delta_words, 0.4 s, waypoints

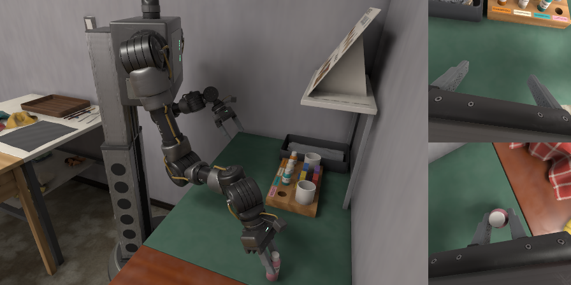R 163 616 509, 40 87 -27, -57 0 -82, 30. L 103 545 1168, 55 75 -36, -54 0 -84, 110. Base. Camera 668, 1 45 89, 100 -1 0

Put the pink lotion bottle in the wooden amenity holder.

R up 30 away 15 tipaway 0 close 5 L right 1 down 1 near 1 tipaway 0 B500500501
